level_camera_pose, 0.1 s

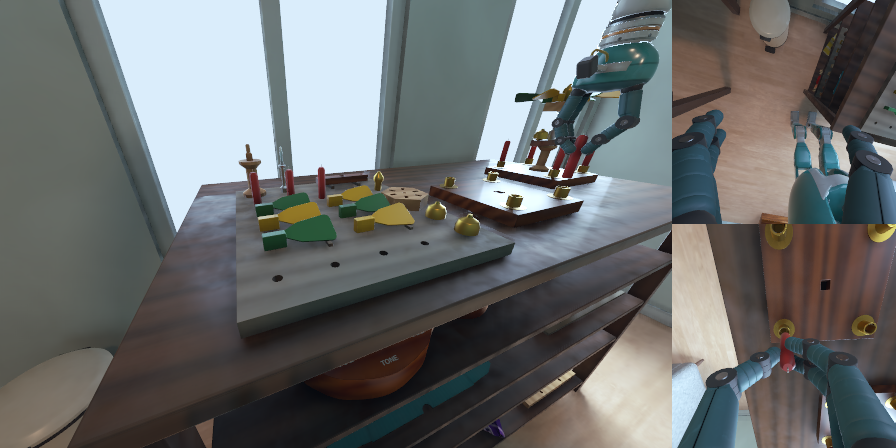R 451 43 434, 0 100 -1, -38 1 93, 4, tips 0 -11 145, 12 9 146, -12 10 146. L -413 -129 74, 0 100 0, 82 0 57, 126, tips 0 75 145, 12 -74 147, -12 -74 147. Base. Head -35 25. Camera 170, 0 42 91, 100 0 0
R613511359500600499462501593004t500500500i500500500m500500500 L397468269500600500582500557126t500500500i500500500m500500500 B500500500 E500500

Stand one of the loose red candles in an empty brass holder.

R613511358500600500463500593000t500509496i500493497m500493498 E501500
